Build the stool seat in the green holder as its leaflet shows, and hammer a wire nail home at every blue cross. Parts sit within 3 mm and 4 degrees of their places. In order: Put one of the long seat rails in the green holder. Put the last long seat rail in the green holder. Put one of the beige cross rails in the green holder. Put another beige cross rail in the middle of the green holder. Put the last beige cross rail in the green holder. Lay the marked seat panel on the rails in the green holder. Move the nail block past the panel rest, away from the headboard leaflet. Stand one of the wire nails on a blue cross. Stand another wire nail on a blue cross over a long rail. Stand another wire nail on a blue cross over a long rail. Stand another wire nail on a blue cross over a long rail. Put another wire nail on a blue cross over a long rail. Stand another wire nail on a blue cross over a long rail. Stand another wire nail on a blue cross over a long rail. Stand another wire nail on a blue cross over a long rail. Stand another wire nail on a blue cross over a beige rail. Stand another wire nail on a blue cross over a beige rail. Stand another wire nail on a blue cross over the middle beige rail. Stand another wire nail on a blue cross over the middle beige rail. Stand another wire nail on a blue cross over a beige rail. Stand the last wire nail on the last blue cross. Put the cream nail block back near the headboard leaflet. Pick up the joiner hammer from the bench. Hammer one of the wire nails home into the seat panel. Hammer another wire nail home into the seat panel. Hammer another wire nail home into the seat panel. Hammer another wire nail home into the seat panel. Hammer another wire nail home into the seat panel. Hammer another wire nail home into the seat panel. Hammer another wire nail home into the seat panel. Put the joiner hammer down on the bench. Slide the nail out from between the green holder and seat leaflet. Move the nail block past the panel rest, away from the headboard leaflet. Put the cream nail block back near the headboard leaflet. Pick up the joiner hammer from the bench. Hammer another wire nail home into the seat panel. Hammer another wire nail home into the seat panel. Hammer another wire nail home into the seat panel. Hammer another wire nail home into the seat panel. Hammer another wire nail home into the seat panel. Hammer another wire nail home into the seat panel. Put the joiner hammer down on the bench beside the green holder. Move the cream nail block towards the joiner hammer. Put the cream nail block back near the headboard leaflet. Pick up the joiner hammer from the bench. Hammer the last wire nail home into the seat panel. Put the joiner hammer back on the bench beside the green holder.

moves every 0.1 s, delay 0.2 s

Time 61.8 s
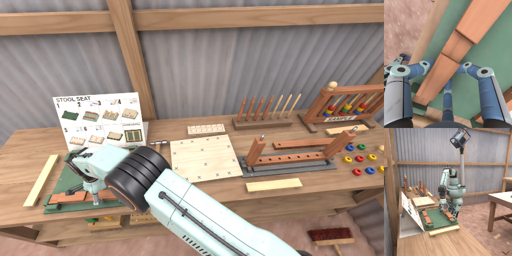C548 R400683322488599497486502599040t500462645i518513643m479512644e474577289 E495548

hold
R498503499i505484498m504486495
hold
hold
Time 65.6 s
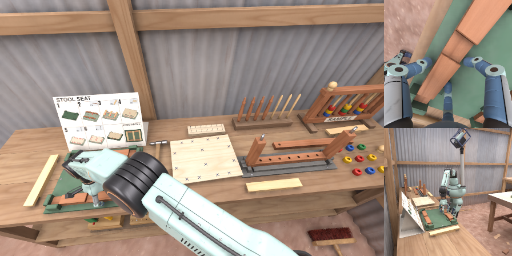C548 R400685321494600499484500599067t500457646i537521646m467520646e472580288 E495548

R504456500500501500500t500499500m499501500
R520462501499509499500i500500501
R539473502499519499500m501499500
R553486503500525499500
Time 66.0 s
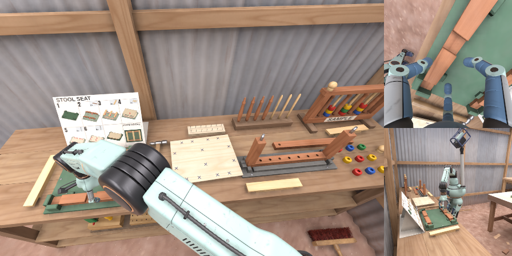C548 R400671321493600499484500599070t500457647i537521646m462522647e475570287 E495548

R560495503500528499500
R563499502499529498500
R563500502499529498500
R563500502500529498500
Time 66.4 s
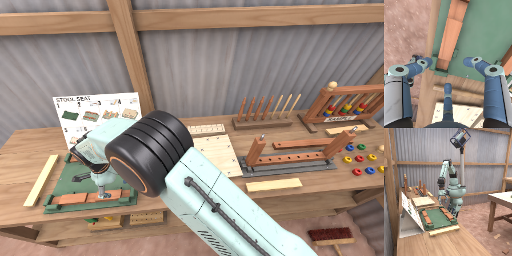C548 R421664322494600501519500598070t500457646i537521647m463522647e486549288 E495548

R563500503500529498500
R562500503499529499500
R562500503499529499500
R562500502499529498500
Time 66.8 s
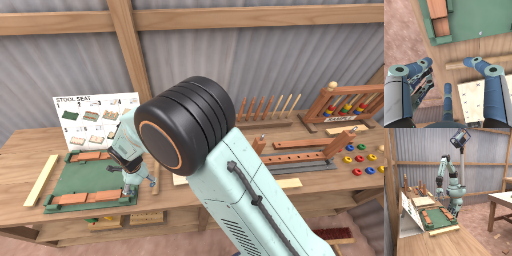C548 R449663324496600502560501580070t500457646i537521647m463521647e500536290 E495548

R562500502499529498500
R562500503500529498500
R563500503500530499500
R562500502499529499500
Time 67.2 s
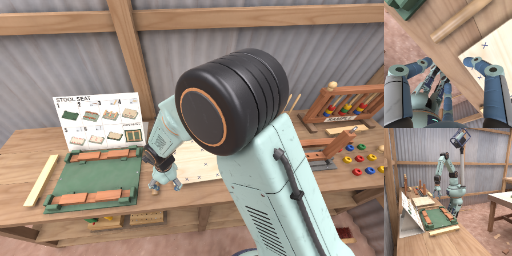C548 R477663325497600502589501547070t500457646i537521647m463521647e513528291 E495548

R562500503499529499500
R562500503499529499500
R562500503499529499500
R562500503499529499500
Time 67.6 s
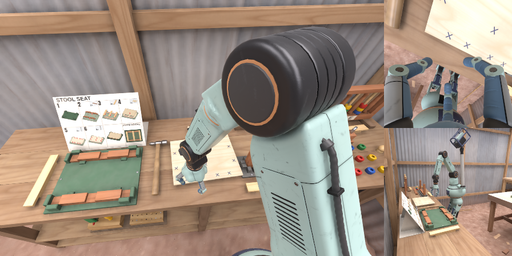C548 R504663327499600502600501503070t500457646i537521647m463521647e527523293 E495548

R562501503499529499500
R563500504499529499500
R562500504499529499500
R563500504499529499500
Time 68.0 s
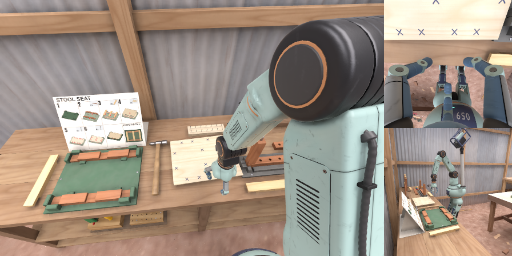C548 R532664328499600501591501459070t500457646i537521647m463521647e541521295 E495548

R563500503499529499500
R562500504499529499500
R563501504499529499500
R563502504499528499500
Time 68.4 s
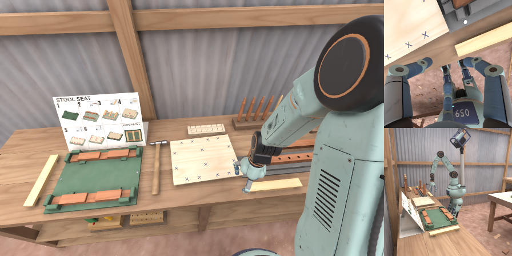C548 R559663329499600500565500424070t500457646i537521647m463521647e556521296 E495548

R561505504500528499500
R549516503500522499500
R533526502499515499500
R517527502500508499500
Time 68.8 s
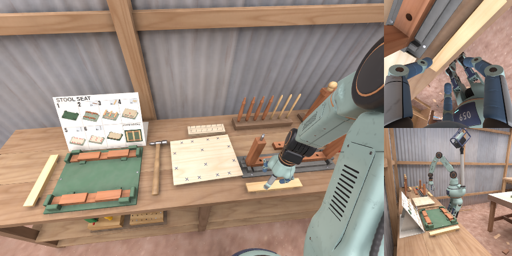C548 R586664331498600499526500403070t500457646i537521647m463521647e571523297 E495548

R506522502
R501513501
hold
R500500500500500500500
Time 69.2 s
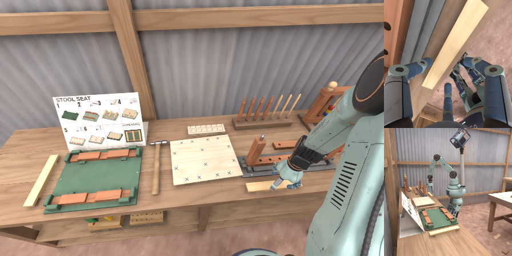C548 R595675331498600499511499401070t500457646i537521647m463521647e579532303 E495548

hold
hold
R499508499
R497515497
R497518497500501500500
